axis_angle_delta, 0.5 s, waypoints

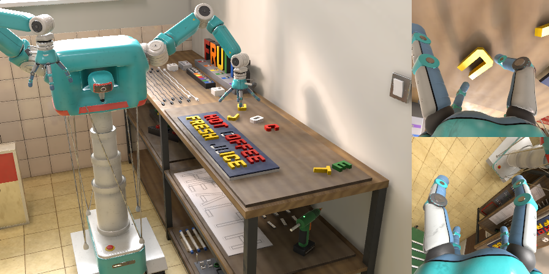R 359 -217 323, 0 0 -100, 0 100 0, 126, tips 0 -73 123, 72 0 123, 0 72 123, -72 0 123. L 128 665 46, 1 -1 -100, 95 -30 1, 68, tips 0 41 123, 96 0 108, 0 -41 123, -97 0 108. Base. Camera 2191 -264 844, -86 31 -40, 35 94 -2

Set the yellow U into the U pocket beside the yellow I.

right position: 0.0 0.0 0.0
left position: 0.0 0.0 -1.5; gripper: 6.9; thumb: 0.0 0.1 0.0; index: 0.0 0.0 0.0; middle: 0.0 -0.1 0.0; ring: 0.0 0.0 0.0
base: -0.1 0.0 0.0
